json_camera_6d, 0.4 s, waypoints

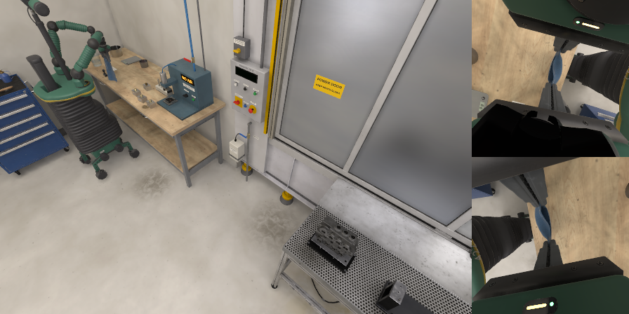R -1349 -1029 2508, -3 66 75, 62 -57 53, 4. L -1426 -1085 2539, 10 73 68, -62 58 -53, 2. Base. Camera 1442, -1 -69 -72
{"right": {"position": [-1.349, -1.029, 2.508], "rotation": [-0.782, -0.481, 0.396, 0.622, -0.574, 0.532], "gripper": 0.004}, "left": {"position": [-1.426, -1.085, 2.539], "rotation": [0.779, 0.368, -0.507, -0.620, 0.576, -0.533], "gripper": 0.002}, "base": [0.000, 0.000, 0.000]}

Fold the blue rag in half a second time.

{"right": {"position": [-1.354, -1.027, 2.502], "rotation": [-0.783, -0.481, 0.395, 0.621, -0.570, 0.538], "gripper": 0.005}, "left": {"position": [-1.430, -1.082, 2.535], "rotation": [0.779, 0.368, -0.508, -0.620, 0.571, -0.538], "gripper": 0.000}, "base": [0.000, 0.000, 0.000]}
